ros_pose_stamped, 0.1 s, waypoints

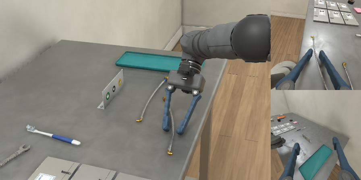R 318 -522 1161, 91 14 -38, 22 -96 18, 124. L 485 -101 880, 46 54 -71, 76 -65 0, 25. Camera 755 707 1495, -18 -85 -50, -97 23 -5
right_pose: {position: {x: 0.3177, y: -0.5216, z: 1.1612}, orientation: {x: 0.819, y: 0.144, z: 0.555, w: 0.013}}
right_gripper: {position: 0.1240}
left_pose: {position: {x: 0.4854, y: -0.1006, z: 0.8799}, orientation: {x: -0.839, y: -0.387, z: -0.348, w: 0.160}}
left_gripper: {position: 0.0249}

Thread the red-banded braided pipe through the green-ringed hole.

left_pose: {position: {x: 0.4852, y: -0.1008, z: 0.8790}, orientation: {x: -0.841, y: -0.382, z: -0.349, w: 0.158}}
left_gripper: {position: 0.0005}
